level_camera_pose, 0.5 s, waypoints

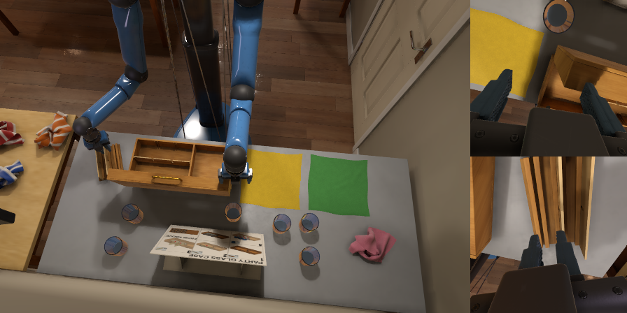R -601 1323 595, 1 100 1, -94 2 -35, 22. L 0 1149 388, 0 100 0, -100 0 -1, 94. Base. Camera 2255, 0 92 39, 100 0 0
R350831399501600501406502465022 L500787347500600500400500499094 B500500500

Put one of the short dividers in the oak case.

R344838399501600501404501473022
